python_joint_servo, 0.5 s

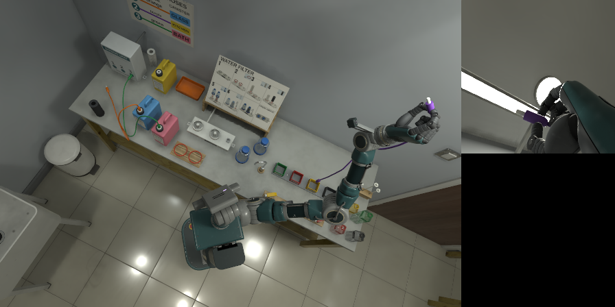R joints 27 126 19 70 132 47 -37, 161 -534 1861, 35 -48 81, -77 35 54, 1, tips 19 36 105, 18 60 107, 7 45 63, -10 43 56, -22 42 51. Torso joints 693. Base. Camera -40 116 2400, 30 -19 -94, -22 -97 12
arm.servo_j([0.463, 2.200, 0.337, 1.224, 2.306, 0.820, -0.644])
arm.gripper.move(0.001)
arm.move_thumb(0.019, 0.036, 0.105)
arm.move_index(0.018, 0.060, 0.107)
arm.move_middle(0.007, 0.045, 0.063)
arm.move_ring(-0.010, 0.043, 0.056)
arm.move_little(-0.022, 0.042, 0.051)
torso.move(0.693)
base.move(0.000, 0.000, 0.000)

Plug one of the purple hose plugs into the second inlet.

arm.servo_j([0.669, 2.290, 0.216, 1.046, 1.664, 0.722, -0.097])
arm.gripper.move(0.000)
arm.move_thumb(0.021, 0.057, 0.092)
arm.move_index(0.023, 0.039, 0.093)
torso.move(0.694)
